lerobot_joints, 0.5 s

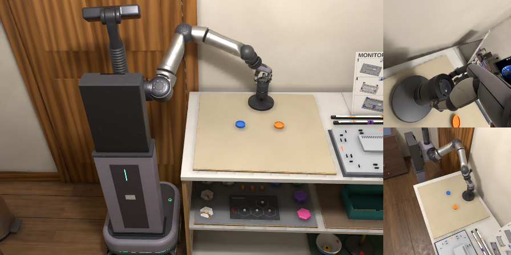R joints 130 15 -86 98 78 -41 -42, 252 -634 146, 0 0 -100, 21 -98 0, 35, tips 13 7 105, 13 72 106, 6 37 53, -8 36 48. Torso joints 636. Base. Camera -1313 -383 1174, 76 5 -64, 4 -100 -3
{"j1.pos": 129.7, "j2.pos": 15.3, "j3.pos": -86.0, "j4.pos": 97.6, "j5.pos": 77.5, "j6.pos": -41.3, "j7.pos": -42.0, "grip.pos": 43, "thumb_x.pos": 13.2, "thumb_y.pos": 7.2, "thumb_z.pos": 104.8, "index_x.pos": 12.9, "index_y.pos": 71.6, "index_z.pos": 105.6, "middle_x.pos": 5.5, "middle_y.pos": 37.5, "middle_z.pos": 52.9, "ring_x.pos": -8.5, "ring_y.pos": 35.8, "ring_z.pos": 47.6, "t1.pos": 635.6, "forward.pos": 0.0, "left.pos": 0.0, "turn_left.pos": 0.0}

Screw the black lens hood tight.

{"j1.pos": 139.4, "j2.pos": 20.5, "j3.pos": -84.6, "j4.pos": 95.7, "j5.pos": 79.8, "j6.pos": -45.1, "j7.pos": -67.0, "grip.pos": 49, "thumb_x.pos": 13.1, "thumb_y.pos": 3.0, "thumb_z.pos": 104.7, "index_x.pos": 12.4, "index_y.pos": 75.4, "index_z.pos": 105.5, "middle_x.pos": 5.5, "middle_y.pos": 37.0, "middle_z.pos": 53.2, "ring_x.pos": -8.5, "ring_y.pos": 35.8, "ring_z.pos": 47.5, "t1.pos": 636.2, "forward.pos": 0.1, "left.pos": 0.0, "turn_left.pos": 0.0}
